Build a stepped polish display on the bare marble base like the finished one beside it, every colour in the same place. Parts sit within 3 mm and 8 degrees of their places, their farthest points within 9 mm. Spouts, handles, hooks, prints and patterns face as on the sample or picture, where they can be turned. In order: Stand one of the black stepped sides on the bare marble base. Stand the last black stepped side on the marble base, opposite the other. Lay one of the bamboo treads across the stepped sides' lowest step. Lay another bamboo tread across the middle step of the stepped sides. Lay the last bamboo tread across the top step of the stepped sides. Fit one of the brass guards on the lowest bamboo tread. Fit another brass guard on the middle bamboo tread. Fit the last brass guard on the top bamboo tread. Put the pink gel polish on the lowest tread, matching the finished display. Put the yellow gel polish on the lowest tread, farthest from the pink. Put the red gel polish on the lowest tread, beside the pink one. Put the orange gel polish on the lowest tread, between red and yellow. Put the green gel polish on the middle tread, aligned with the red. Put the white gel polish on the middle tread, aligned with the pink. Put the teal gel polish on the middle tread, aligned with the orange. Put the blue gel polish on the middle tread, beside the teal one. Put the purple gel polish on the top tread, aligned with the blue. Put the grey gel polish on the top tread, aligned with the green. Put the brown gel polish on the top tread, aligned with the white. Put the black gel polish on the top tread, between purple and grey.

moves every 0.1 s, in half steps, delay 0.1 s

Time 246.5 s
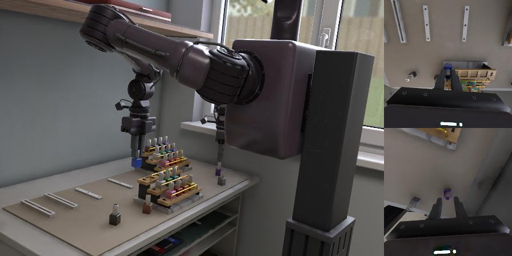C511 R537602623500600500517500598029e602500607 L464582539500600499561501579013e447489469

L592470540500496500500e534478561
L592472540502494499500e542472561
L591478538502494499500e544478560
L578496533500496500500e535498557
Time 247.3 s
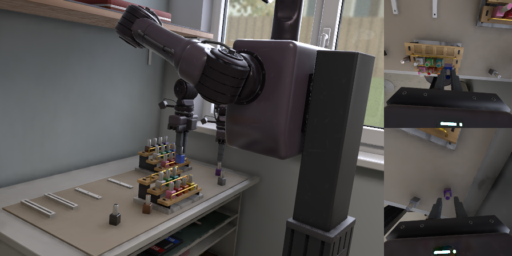C511 R537602623500600500517500598029e602500607 L497583554500600499556501583013e462484493

L506542498
L503524497
L500512497
hold
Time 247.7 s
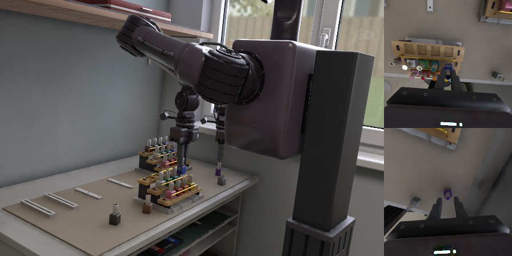C511 R537602623500600500517500598029e602500607 L498591554500600500555500583013e462490497

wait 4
L499498496
hold
hold
hold
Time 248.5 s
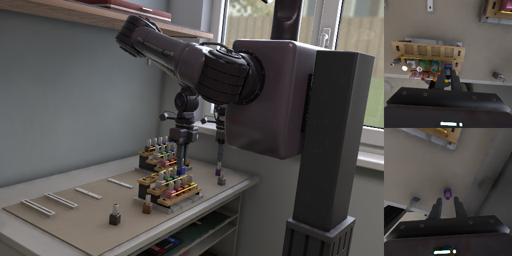C511 R537602623500600500517500598029e602500607 L498592554500600500555500583013e462490496

L500510497
L500520497
L500524497
L499520498
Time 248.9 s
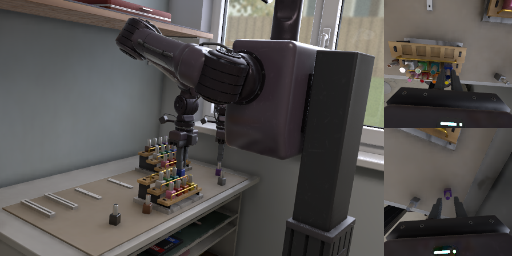C511 R537602623500600500517500598029e602500607 L497595554500600500555500583013e462492497

L500516497
L500512497
L500506497
hold
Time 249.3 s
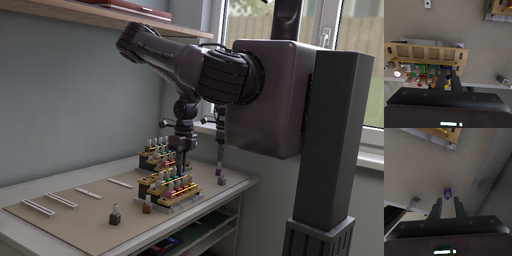C511 R537602623500600500517500598029e602500607 L497598554500600500555500583013e462494498

hold
L500500497500500500510
hold
hold
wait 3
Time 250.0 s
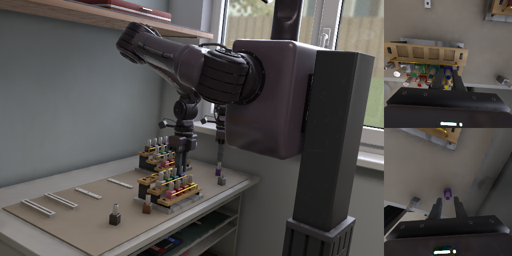C511 R537602623500600500517500598029e602500607 L497598554500600500555500583022e462494498

hold
hold
R500512497 L502480496
R500526497e490518503 L502458496
R502534496e490528503 L498444494501498502500
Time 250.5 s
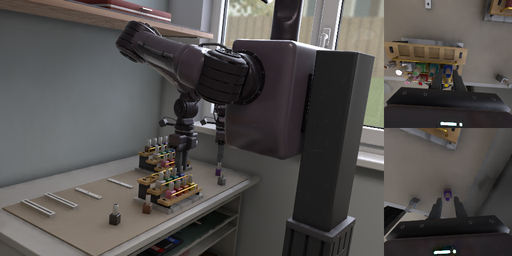C511 R537604623500600500517500598029e602501607 L497595554500600500555500583023e462493498

R500534497500500500480e487524503 L497442487e497464481
R500522497 L490456469500496500500
R499510496 L484474451499492498506
L476490426499488498500
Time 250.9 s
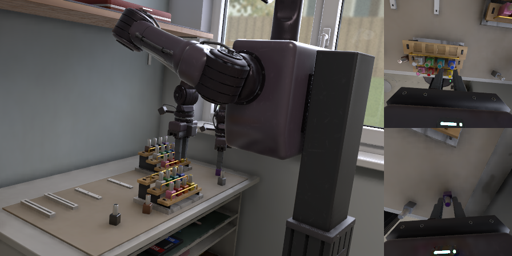C511 R537611623500600500517501598016e601505607 L496585550500600500553500585023e460486493

R500500497 L469498408500486500500
L465502401500484500500
L465502398500484500500e463498411
L465502398500484500500e471500408
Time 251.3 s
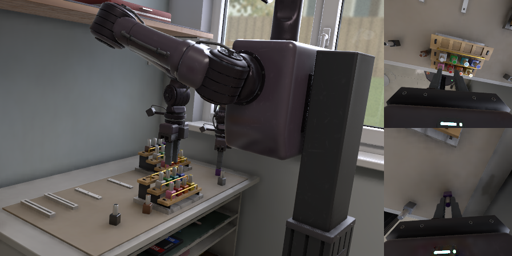C511 R537611623500600500517500598013e600506607 L489585530500600500543500590029e451486476

L466502400500484500500e475504400
L465502398500484500500e484510395
L464500399497484500500e490514390
L466502402497484500500e499516388
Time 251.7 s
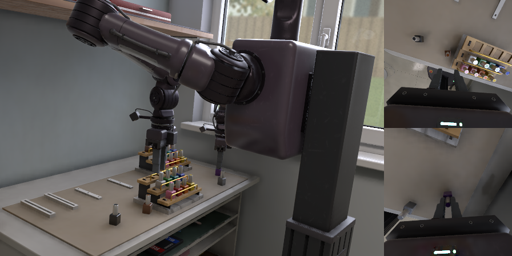C511 R537611623500600500517500598013e600505607 L481585508500600501532500595029e445487453

L468504411500486500500
L477514430500490500500
L485528449498492501500
L492534472
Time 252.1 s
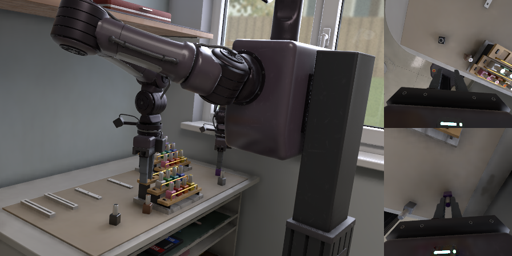C511 R537611623500600500517500598013e600506607 L474588491500600500522500597029e446492429

L497532490
L499524496
L500514497500500500500
hold
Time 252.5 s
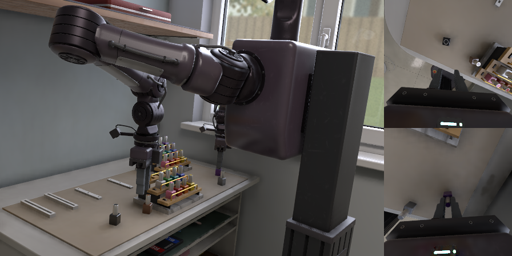C511 R537611623500600500517500598013e600505607 L473594488500600500521500598029e446496427

hold
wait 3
L501500502
hold
L503498500
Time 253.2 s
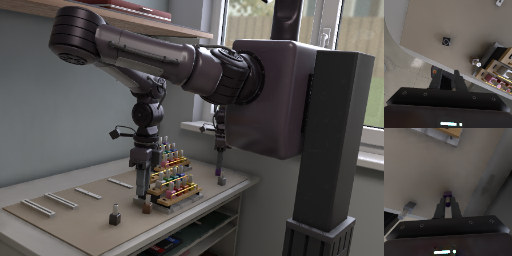C511 R537611623500600500517500598013e600505607 L473595488500600500521500598029e446496427

hold
hold
R502482499
R500460497
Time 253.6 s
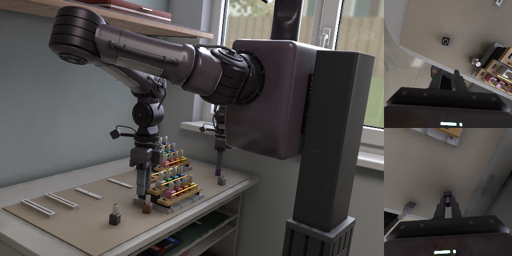C511 R537611623500600500517500598013e600505607 L473594489500600500521500598029e445496427

R498440494
R495432488500502500500
R482444473502504499500
R468460456502508499500 L500500497
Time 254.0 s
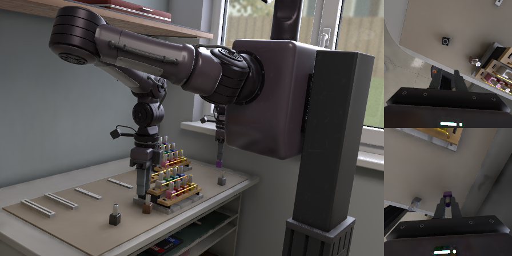C511 R536599622499600500518500598013e604502607 L473594489500600500521500598029e445496427

R454470437499512498500
R445474424499514498500
R440474417500514500500e438482501
R440472415500514500500e427466494
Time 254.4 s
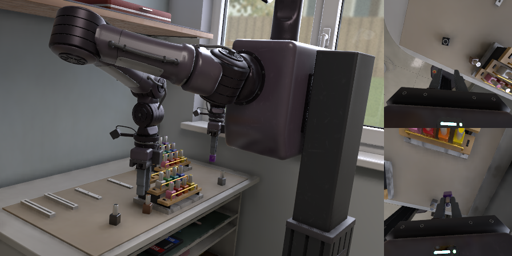C511 R526592610500600500526500597013e596500607 L473594489500600500521500598029e445496427

R440472415500516500500e427468492
R438474416498516501500e426472487
R440474417498516501500e422468480
R440474417500516500500e422472477
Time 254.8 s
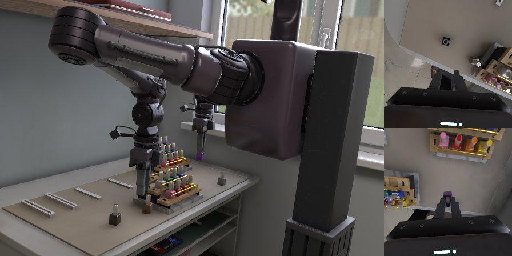C511 R512587591500600500537500593013e581493605 L473594488500600500521500598029e446496427

R441474416500514500500e421472470
R440474417500514500500e421470463
R443474422500514500500e426478460
R449480428498514501500
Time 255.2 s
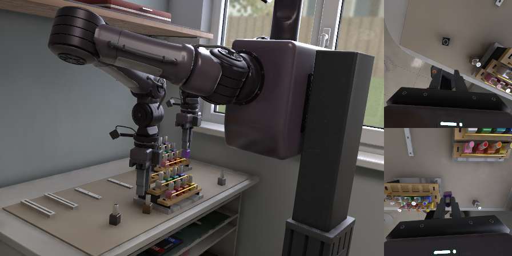C511 R498581573501600500548500588013e563486599 L473595488500600500521500598029e445496427

R462494446500510503500
R476512463500506500500
R487526479500504500500
R496530493
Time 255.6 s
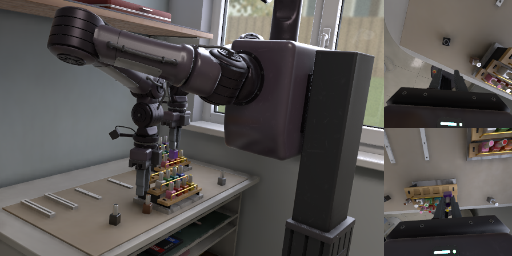C511 R489580560501600500554500584013e551486592 L473595488500600500521500598029e446496427

R502524499
R503512500
R503504500
hold
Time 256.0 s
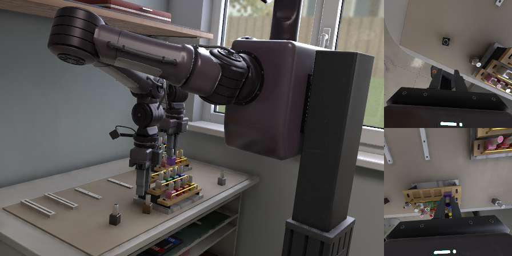C511 R488585559500600500555500584013e549489592 L473595488500600500521500598029e446496427

hold
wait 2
R506500500
hold
R504498502
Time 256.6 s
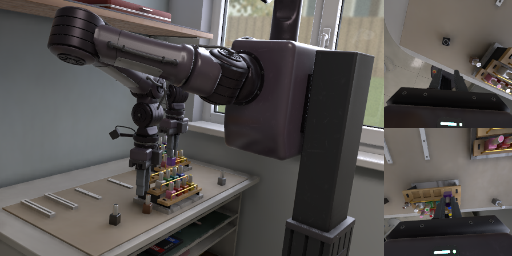C511 R488586559500600500555500584013e549489592 L473595488500600500521500598029e446496427

hold
hold
hold
R503510500498502501500
R503522500
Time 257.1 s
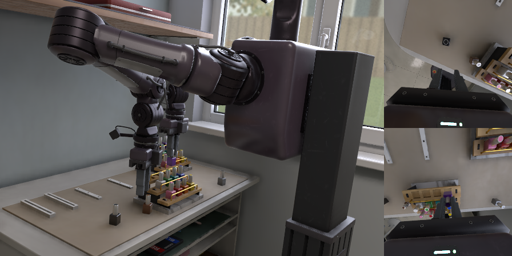C511 R488586560500600500555500583013e549489592 L473595488500600500521500598029e446496427

R501524502
R501522502
R503518500
R502512499501500502500
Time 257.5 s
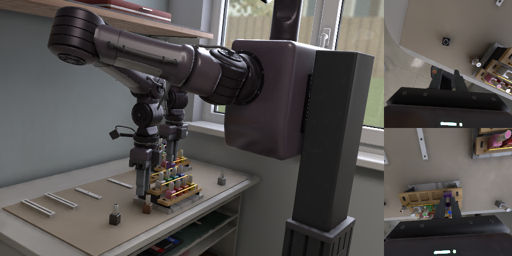C511 R488591560500600499556500583013e548492593 L473595488500600500521500598029e446496427

R502506499
R504502499
hold
hold
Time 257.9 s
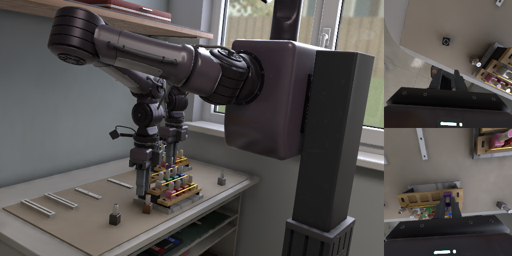C511 R488592560499600500556500583013e548493593 L473595488500600500521500598029e446496427

R503500500500500500510
hold
hold
hold
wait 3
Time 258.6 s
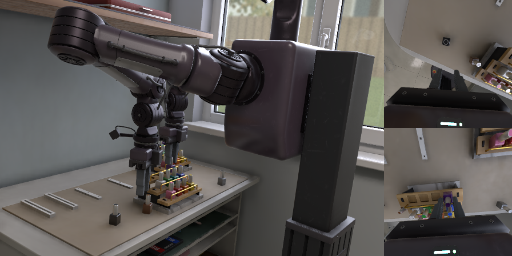C511 R488593560500600500556500583023e548493593 L473595488500600500521500598029e446496427

hold
R503482500
R503462500
R507448502
R512444505e516468500
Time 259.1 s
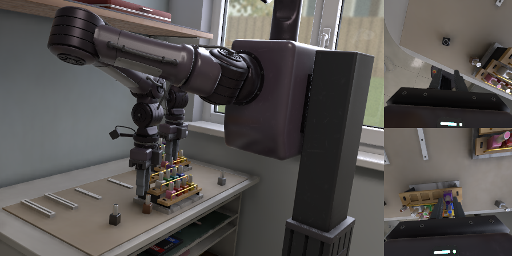C511 R488589560500600500556500583023e549491593 L473595488500600500521500598029e446496427

R522456513500502500500e525474508
R535476523500502500506e536486517
R557496535499504498500e550498528
R572508547500504500500e567504535
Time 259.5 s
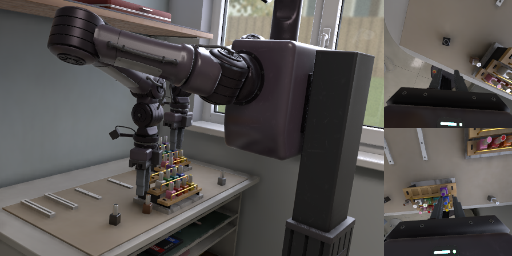C511 R492580562499600500556500583023e555486595 L473595488500600500521500598029e446496427

R581514552500504500500e579510537
R585516553500504500500e583512532
R585516553500504500500e585512525
R583514553500506500500
